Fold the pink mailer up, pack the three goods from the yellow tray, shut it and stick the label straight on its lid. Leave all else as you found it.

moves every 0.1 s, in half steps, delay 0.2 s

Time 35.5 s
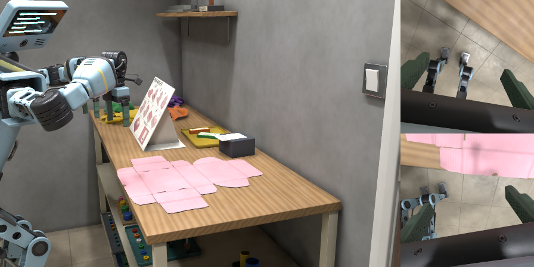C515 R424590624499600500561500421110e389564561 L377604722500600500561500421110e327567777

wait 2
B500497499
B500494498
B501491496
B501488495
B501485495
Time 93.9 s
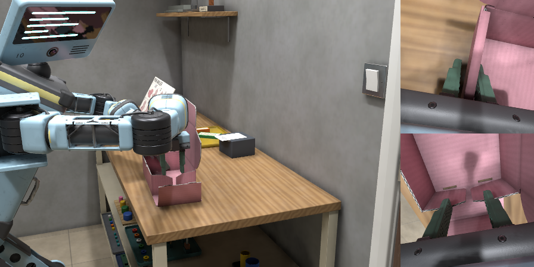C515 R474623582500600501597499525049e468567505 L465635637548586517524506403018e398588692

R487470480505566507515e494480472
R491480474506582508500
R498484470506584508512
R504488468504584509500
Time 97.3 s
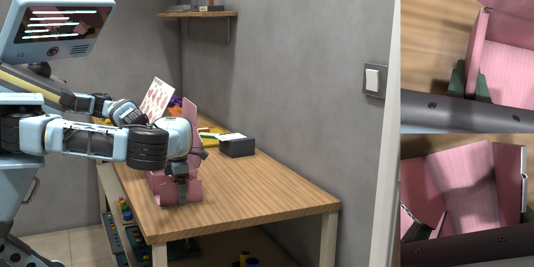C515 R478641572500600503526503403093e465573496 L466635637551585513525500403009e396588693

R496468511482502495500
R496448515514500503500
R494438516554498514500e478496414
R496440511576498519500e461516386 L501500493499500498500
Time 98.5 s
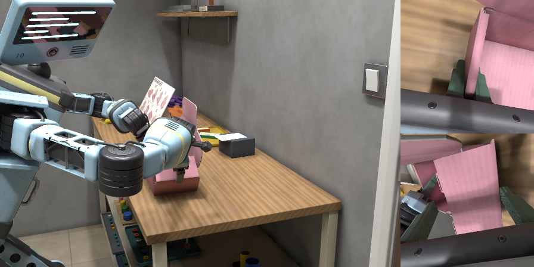C515 R476617582490571570518570431096e454577470 L466635637551585513525500403009e396588693

R502514506493508490480
R506518493484506487500
R502520495471506484466
R502522499454510474500
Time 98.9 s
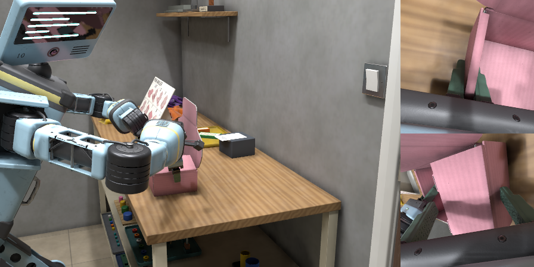C515 R475620588501574568519566428089e457578475 L466635637551585513525500403009e396588693

R505522502440512463488e543460595
R510526502435512452500e544458616
R513530501443510449494
R517530493460508454500
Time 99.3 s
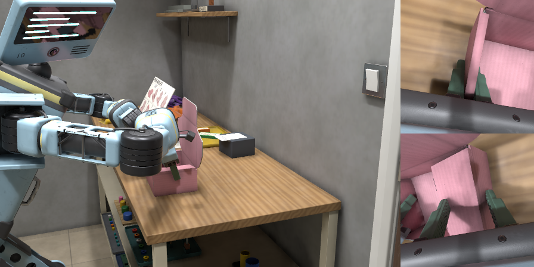C515 R475625587522590537525532408056e463573487 L466635637551585513525500403009e396588693

R519528488478504464484
R516528482491502480500
R510528483499502492480 L501498497501502497525
R507528486 L504494498
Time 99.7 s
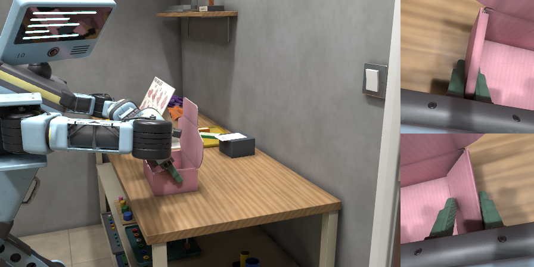C515 R479631586550586514526501403034e467570504 L466635637551585513526500403009e396588693

R504534489498500501488 L506484499501500497527
R503538497e499514503 L507456501500500500500
R502540499498500501493e500512504 L502428504500500500510
R500536500498500501494 L484406513
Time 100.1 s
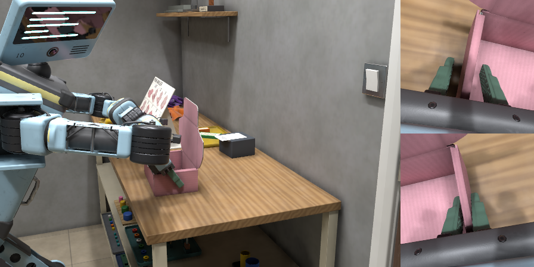C515 R480635583552584514525500403013e467573502 L467632637551585514525500403041e396588693

R501540497498500501504 L466402528498500501509
R501542497 L450412550e453450549
L442434562e438458553
R504532498 L460464544
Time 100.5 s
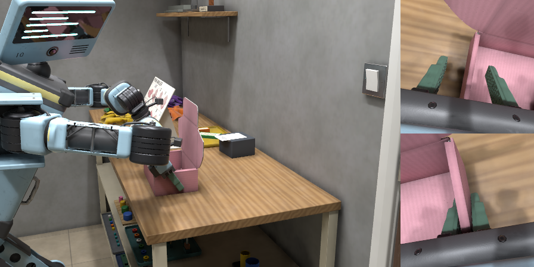C515 R479637584550585514526501403013e467573502 L462612641552584513525499403060e395579696

R506532498498502494487
L503502503
hold
hold
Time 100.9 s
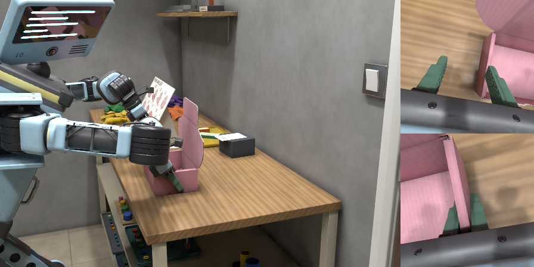C515 R479637583549586513525501403009e467573502 L454605648552584513525500403060e386573704

hold
R504532500
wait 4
L503502503
L504502505
hold
hold
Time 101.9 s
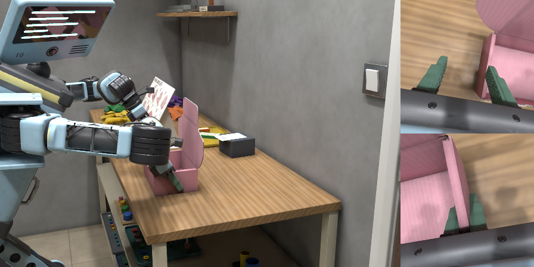C515 R479637583549586513526500403009e467573502 L454605648552585513525500403060e386573704

L504502500
R504534500499502494510
R504536498499502494503
R506536498
R506536498
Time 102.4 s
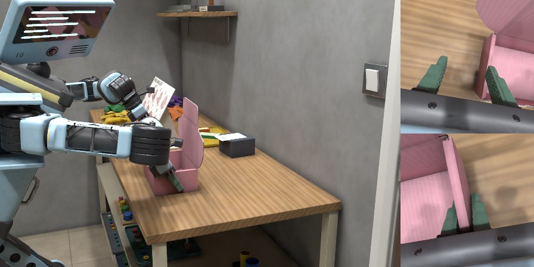C515 R479638583549586513526501403019e467573502 L454605648552585513525500403060e386573704

R506536498499502492514
R507538495491502489500
R509538490484502487519
R508538488481502486500
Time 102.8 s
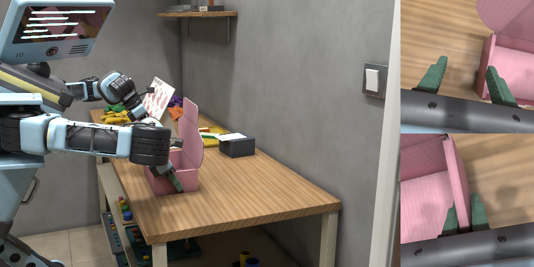C515 R479638583548587513526500403020e467574502 L454605648552585513525500403060e386573704

R508538488481502486500
hold
R507534495
R503510503510502493500
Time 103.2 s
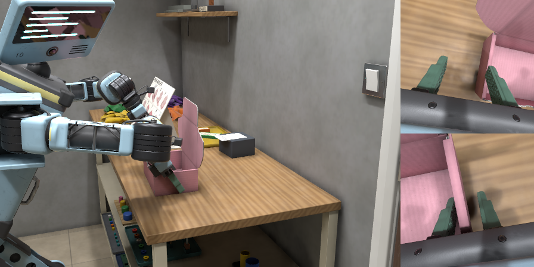C515 R480638582550586503526489404032e468573506 L454605648552585513525500403060e386573704

R502482510524502496508e496496471
R503448507520502496500e497478473
R501418497508502494505e498460481
R497408464503510503500e492450462
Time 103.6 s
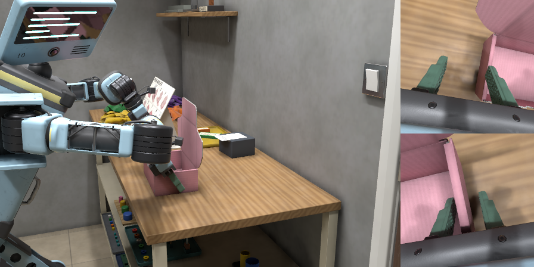C515 R480635583549586512525499403040e467573503 L455606648551585513525500403060e386573704

R499410428503520512500
R506424397503526516500
R511444380503528516500
R516464371503528516500e447486388
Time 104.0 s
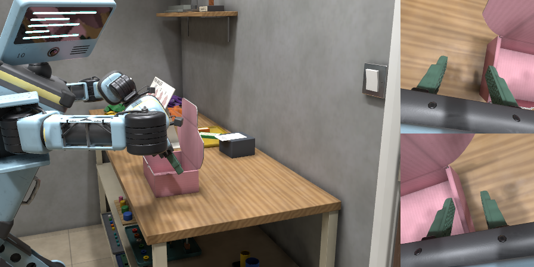C515 R480616573547588510515503401041e465563494 L455605648552585513525500403060e386573704

R518478370503526518504e438492392
R520490369503526518500e431504397
R523498368503526518505e427512407
R524504370503526518500e428512420
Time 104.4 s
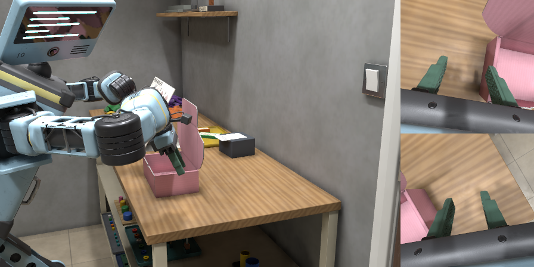C515 R483609549539592504498506400041e454560470 L455605648552585513525500403060e386573704

R524512370503528518500
R525520371501526517500
R528524373501526517500
R529530376503526516503
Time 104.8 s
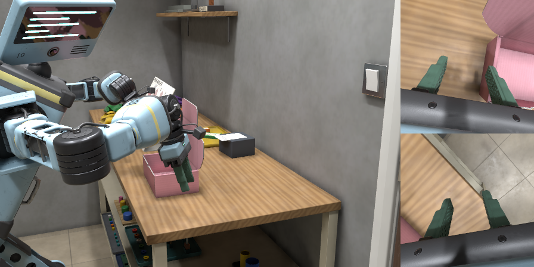C515 R488610521526596501477507403046e439563452 L455606648552585513525500403060e386573704

R529534376503528516500
R532540377503526516500
R532548382503526516500
R534556387503526516500
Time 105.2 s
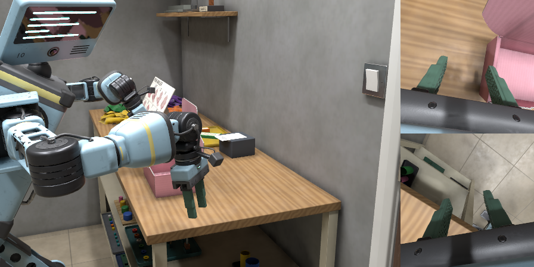C515 R495617491512599498455504411049e428566445 L455605648552585513525500403060e386573704

R532556397503524516500
R519536437502516510500
R506514480
hold
